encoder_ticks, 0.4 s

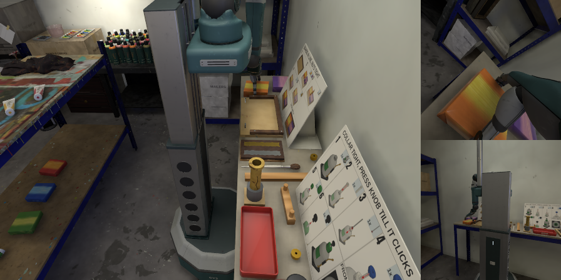R joints -72 79 103 -40 -14, 199 458 27, 15 -1 -99, 11 99 0, 96, tips 15 -24 117, 21 118 116, 4 117 120. Torso joints 898. Base. Camera 143 -856 735, -13 76 -64, 99 12 -6
1224,2946,3221,1593,1887,96,15,-24,117,21,118,116,4,117,120,898,0,0,2048

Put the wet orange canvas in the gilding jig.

1225,2925,3241,1594,1887,96,15,-17,119,21,113,119,4,109,122,898,0,0,2048
